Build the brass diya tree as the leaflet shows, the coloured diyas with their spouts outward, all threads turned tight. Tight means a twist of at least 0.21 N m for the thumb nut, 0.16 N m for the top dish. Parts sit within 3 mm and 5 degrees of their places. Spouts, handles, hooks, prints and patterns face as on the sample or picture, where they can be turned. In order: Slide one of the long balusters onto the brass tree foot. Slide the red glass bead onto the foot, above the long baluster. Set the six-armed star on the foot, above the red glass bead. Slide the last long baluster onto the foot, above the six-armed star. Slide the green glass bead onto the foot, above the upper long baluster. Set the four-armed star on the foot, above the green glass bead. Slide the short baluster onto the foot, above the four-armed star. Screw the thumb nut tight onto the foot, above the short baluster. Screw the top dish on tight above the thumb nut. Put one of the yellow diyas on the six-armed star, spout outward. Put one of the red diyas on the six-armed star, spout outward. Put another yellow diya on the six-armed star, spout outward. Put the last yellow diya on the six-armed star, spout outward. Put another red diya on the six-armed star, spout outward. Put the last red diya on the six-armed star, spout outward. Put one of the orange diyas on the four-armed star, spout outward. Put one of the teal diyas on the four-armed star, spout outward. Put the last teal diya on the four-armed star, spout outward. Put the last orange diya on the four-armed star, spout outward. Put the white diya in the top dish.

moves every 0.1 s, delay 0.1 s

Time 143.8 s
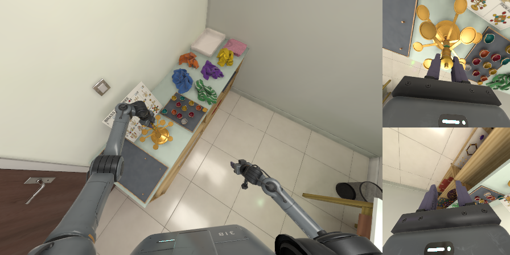C568 R572713271496594534401499490046e619624184 L432704336500600500540500592029e422625258 E494569

L499500500500552500500
L499500500500552500500
L499499500500550500500
L499499500501547500500
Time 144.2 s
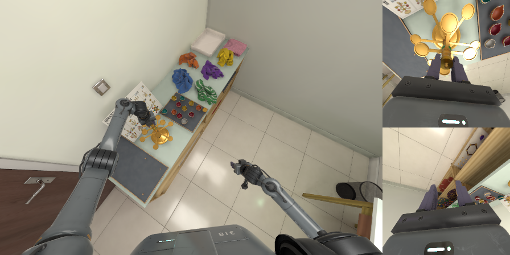C568 R572713271496594534401499490046e619624184 L432704335500600500593500536029e419619262 E494569

L500499500501544500500e497495503
L500499500500542500500
L500500501500538500500
L500500501500532500500
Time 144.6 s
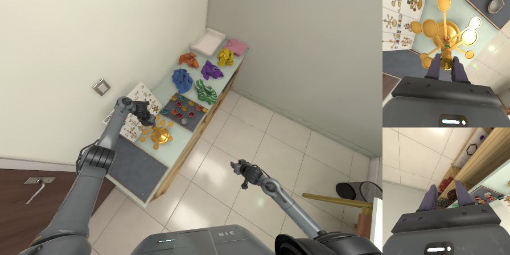C568 R572713271496594534401499490046e619624184 L431705335500600500596500472029e417616264 E494569

L500499500500519500500
L500499500500507500500
hold
hold
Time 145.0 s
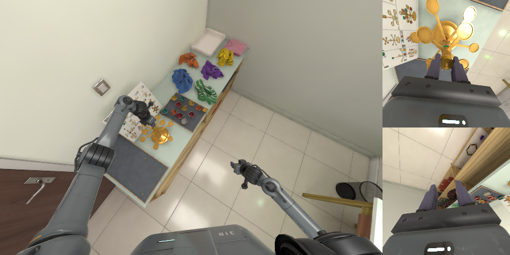C568 R572713271496594534401499490046e619624184 L431705335500600500587500451029e417615266 E494569

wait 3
L501498501
hold
hold
L501499501500510500500
L501499501500518499500
L500499500500514499500
hold
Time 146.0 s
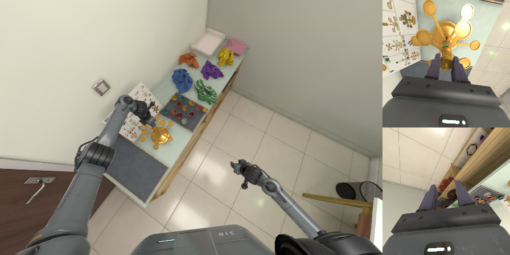C568 R572713271496594534401499490046e619624184 L432705336500600500578500438029e417614266 E494569

L500499500
hold
L500499500500502500500
L500499500500510500500
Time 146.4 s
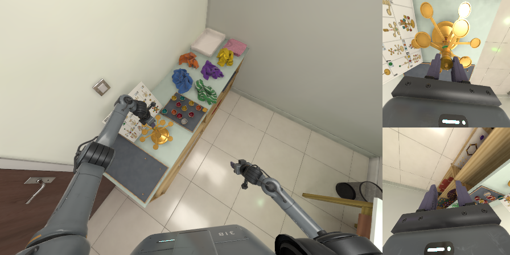C568 R572713271496594534401499490046e619624184 L431705336500600500577500436028e417614266 E494569

L500499500500517500500
L500499500500512500500
L500499500500505500500
hold
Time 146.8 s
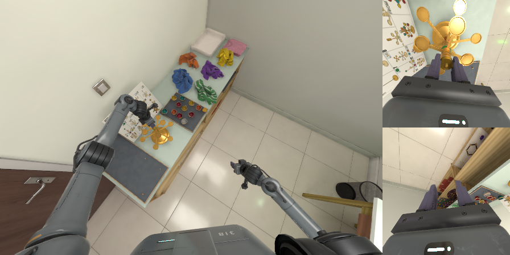C568 R572713271496594534401499490046e619624184 L432704336500600500566500425028e416613267 E494569

hold
R499502497499502500515 L500499500500502500519
R498505493498506500500
R495510487497510500500 L500499500500501500500
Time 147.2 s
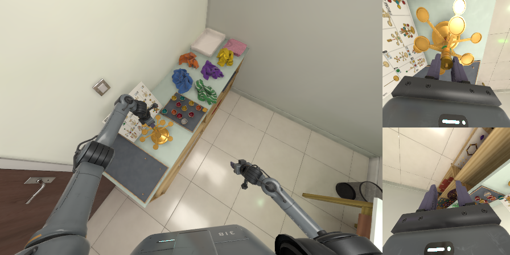C568 R572714271496594534400499491046e619624184 L431704336500600500565500424028e416613267 E494569

R493513482495513500500
R493516478494516500500
R493517476494518500500
R492517476494518501500
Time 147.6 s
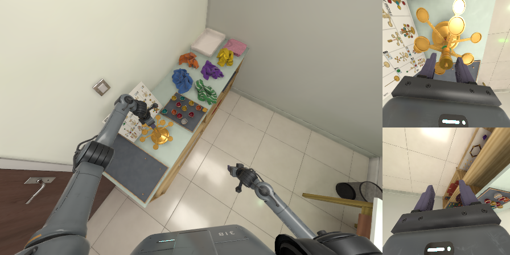C568 R569720262503596526401499514061e611628179 L432704336500600500565500424047e416613267 E494569

R491516477494517501500
R491516476494517502500
R491517476494518502500 L500499500
R491517477495518503500 L500493500
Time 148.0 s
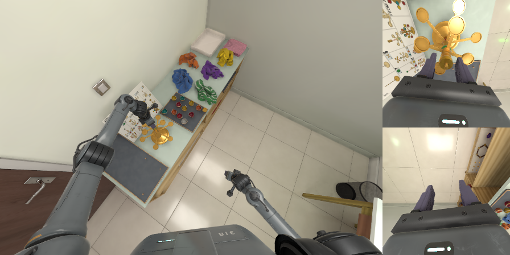C568 R565728251507599516409500541061e601631174 L432704336500600500565500424047e416613267 E494569

R491516477495518503500 L500485500
R491516477495517503500 L500475500
R490516477495517504500 L499469500e492496500
R490515479495517504500 L500472501e494494502
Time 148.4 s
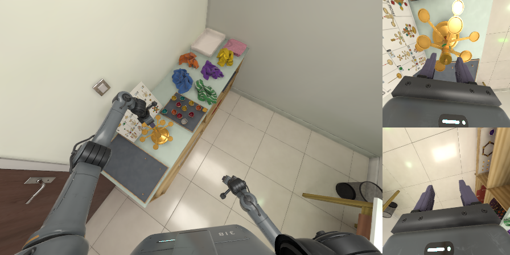C568 R561734242505600507421500561061e593633169 L432698336500600500565500424047e414612266 E494569

R491514480496515503500 L501481500500497500500e490485506
R494510485498511502500 L500490500500477500500e488480507
R497506491499507502500 L499497499499457500500e492483506
R499503496 L500500499499448499500e495486506
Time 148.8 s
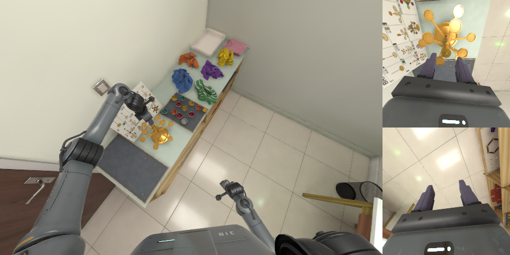C568 R557740234501600501438500578061e582633163 L431688336500600501581500441047e409604269 E494569

L500500500500446500500e496487505
L500500501500446500500
L501500500500446500500e500497502
L501501499499446500500
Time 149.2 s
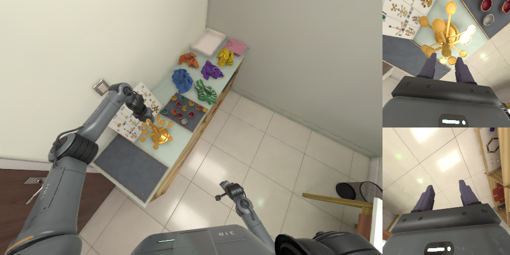C568 R557741233500600500439500579061e581633163 L431689336500600500598500520047e408601270 E494569

L500499501500447500500e500499501
L500500499500447500500
L500500500500446500500e500501499
L500501500500446500500
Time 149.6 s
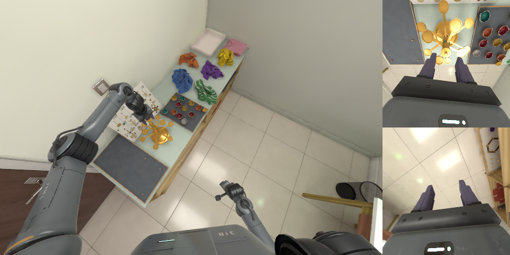C568 R557741233500600500439500579061e581633163 L431688336500600500561500579047e407601270 E494569

L500500500500446500500
L500500499499446500500e500500499
L500500500500447500500
L499499501500447500500
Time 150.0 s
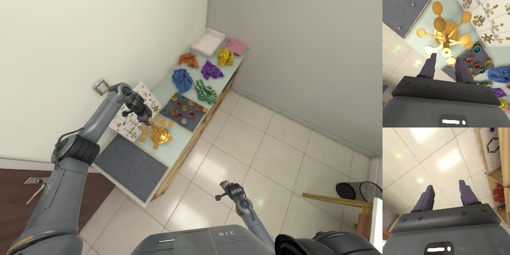C568 R557741233500600500439500579061e581633163 L432689336500600500473500596047e408603269 E494569

L499501499500450500500
L493501499500468499500e494500497
L484502497501487499500e484496494
L471504493503494498500e472500483
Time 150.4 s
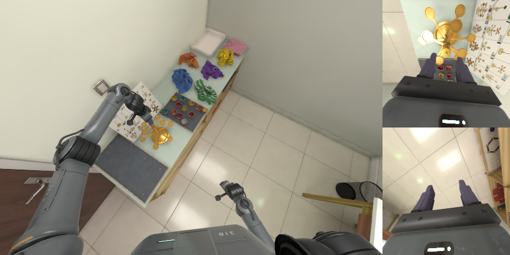C568 R557740233500600500439500579061e581633163 L429689335501600501424500564047e405603267 E494569

L463508486505494496500
R499500499 L460510478507492495500
L463512470508489494500
L471513462510487494500
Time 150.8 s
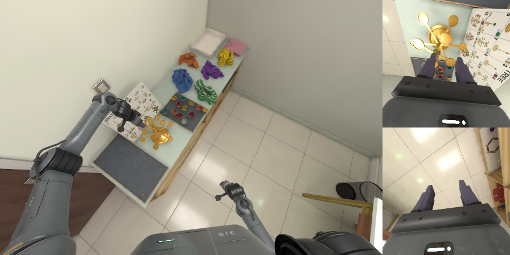C568 R557741233500600500439500579061e581633163 L413693328506599510417500555047e386607250 E494569

L480514457511487494500
L490514453511487494500
L497513452512487495500
L501512451512487496500
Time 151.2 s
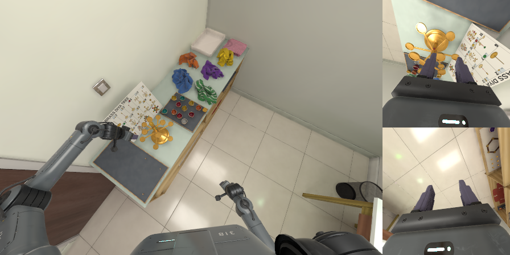C568 R557741233500600500439500579061e581633163 L406699308511596527407500537047e370607221 E494569

L503512451512487496500
L503513452512487496500
L503513451513487497500
L502513451513487498500
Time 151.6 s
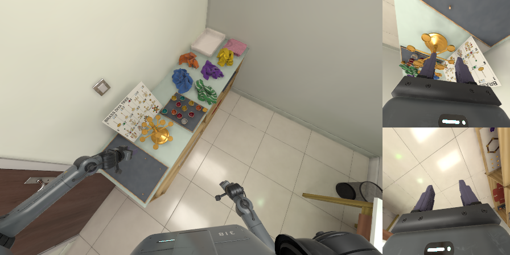C568 R557741233500600500439500579061e581633163 L407703289509590544402500520047e364601204 E494569

L501512451512486499500
L500511455512487500500
L500510459511488500500
L500507469509491500500
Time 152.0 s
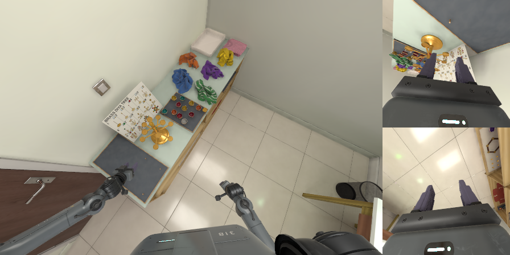C568 R557741233500600500439500579061e581633163 L407709265499579561400500498047e365600189 E494569

L499504481506494501500
L499502492
hold
hold
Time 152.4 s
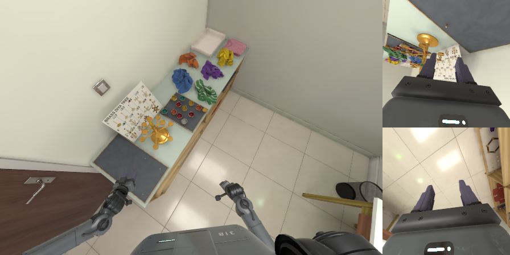C568 R557741233500600500439500579061e581633163 L407711257493575566400500490047e367603186 E494569

hold
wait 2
L500501500
hold
hold
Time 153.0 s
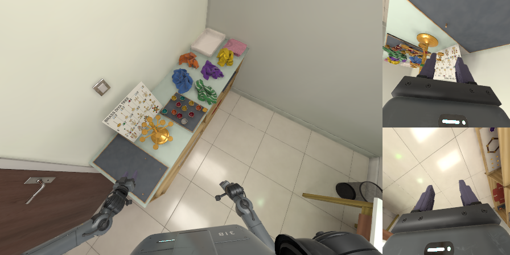C568 R557741233500600500439500579061e581633163 L407711257493575566400500490047e367603185 E494569

L500500501
hold
L500500500
B500499501
B500496505
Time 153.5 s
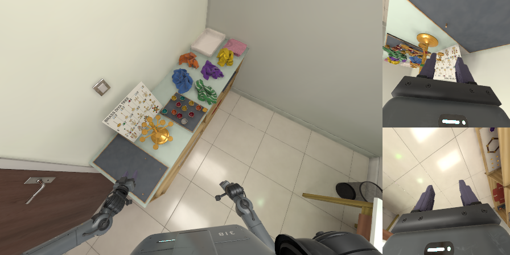C568 R557741233500600500439500579061e582633163 L407711257493575566400500490047e367604185 E494569

B500493510
B499489515
B499484519
B499480524
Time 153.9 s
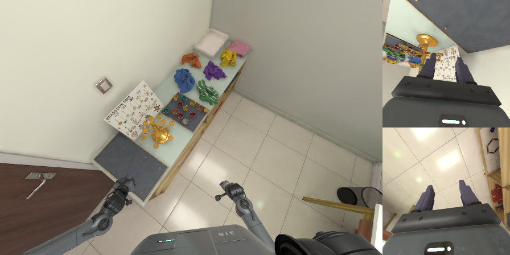C569 R557742231500600500438500578061e582634162 L407713254493575566401500489047e368605182 E494569

B499477530
B499474535
B498470539
B498466543
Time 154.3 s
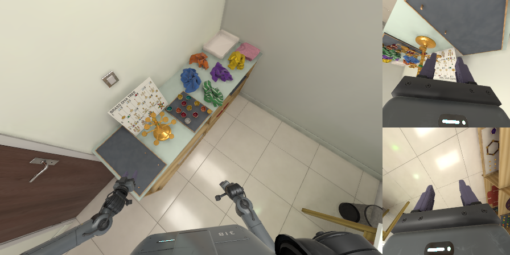C569 R555737236500600500437500578061e579629166 L405708257492575566401500488047e364600187 E494569

B499463547
B499460551
B499457555
B498454559
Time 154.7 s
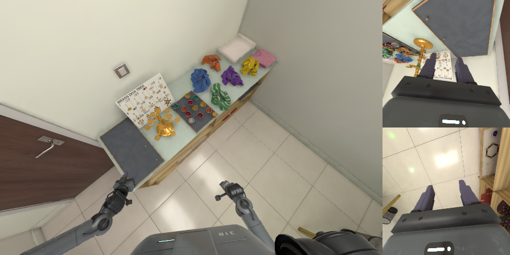C569 R559740234500600500436500576061e586632166 L408711253491575566401500486047e371603179 E494569

B498451563
B499449566
B500447569
L500500501501500500500 B499444572
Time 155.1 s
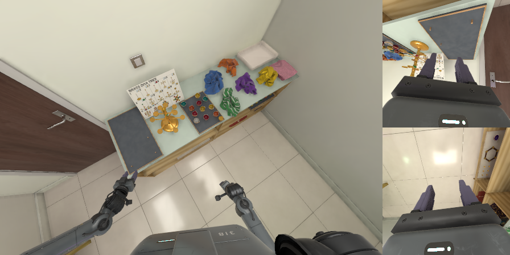C568 R559740235500600500436500577061e582632164 L408711255491575566401500487047e367603185 E494569

B499442574
B499441576
B500439578
B500437580
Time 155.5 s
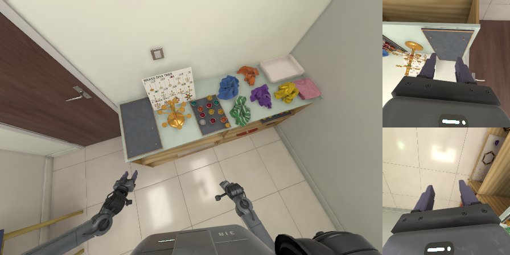C568 R566744241500600500434500575061e594636173 L415714257490574566401500485047e379607183 E494569

B499437582
B499436583
B500435583
B500434584
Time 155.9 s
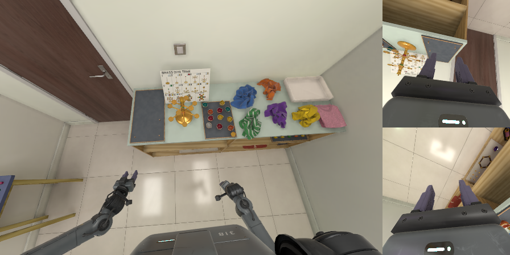C569 R557741236500600500435500576061e580633165 L407711255491574566401500486047e365604185 E494569

B500435584
B500435584
B500435584
B500436583
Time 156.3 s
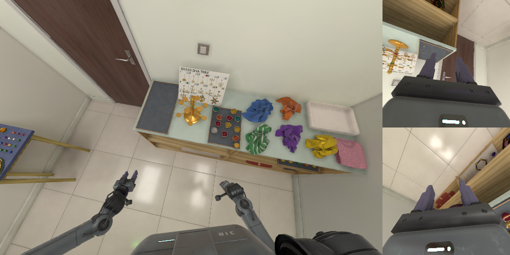C568 R560741236500600500434500575061e588633168 L409711251490574566401500485047e373603177 E494569

B499436582
B499437581
B499439579
B500440577
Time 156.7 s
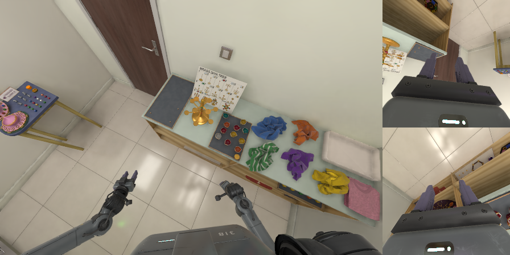C568 R561740236500600500436500577061e583632165 L410710255491574566401500487047e368603186 E494569

B500441575
B499443573
B499446570
B499448567
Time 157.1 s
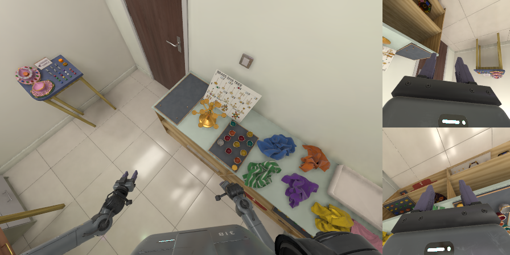C569 R557742231500600500437500578061e578634159 L407713253493574567401500489047e364605184 E494569

B499450564
B499453561
B499456557
B498459553
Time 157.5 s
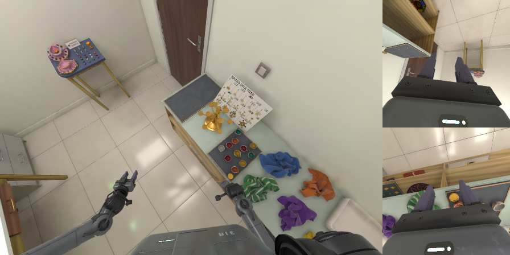C568 R562738235500600500435500576061e590630167 L412709253490574566401500485047e375601179 E494569

B498462549
B499465545
B499468541
B498472536
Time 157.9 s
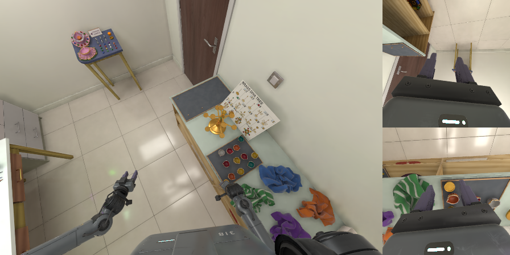C569 R559741234500600500438500578061e581633163 L408712257493574567401500489047e367604186 E494569

B498476531
B499480527
B499483522
B499487517
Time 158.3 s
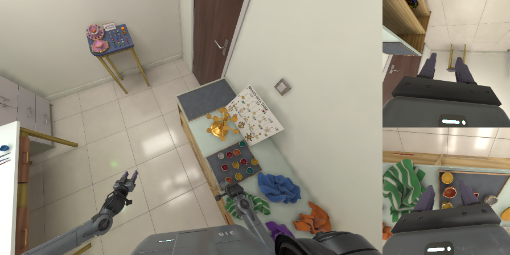C569 R559743235500600500438500578061e584635166 L409713258493574567401500489047e369606185 E494569

B499491512
B500495507
hold
hold
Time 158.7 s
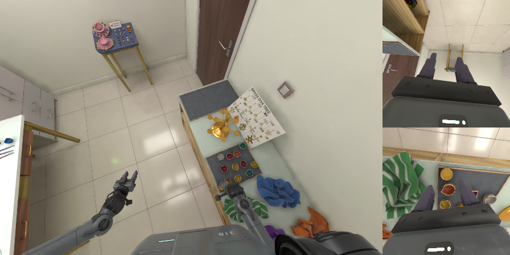C569 R557739230500600500439500579061e581631160 L407710255494574567400500491047e366602183 E494569

hold
hold
R500506500
R499513500
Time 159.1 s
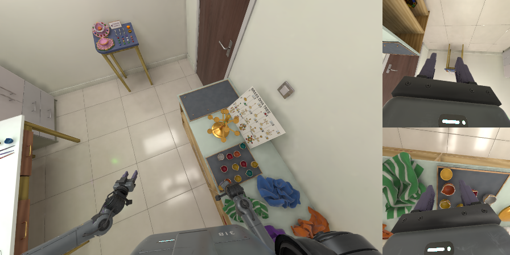C569 R557740230500600500439500579061e580632160 L407710255494574567400500491047e366602183 E494569

R498520499500501500500
R498525499
R498521499
R499514500500501500500
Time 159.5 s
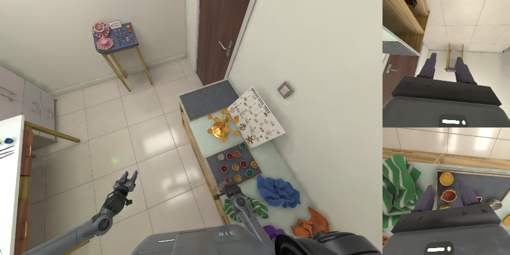C569 R556750229500600500440500580061e578635165 L407710255494574567400500491047e366603183 E494569

R500507500
R500503500
hold
hold
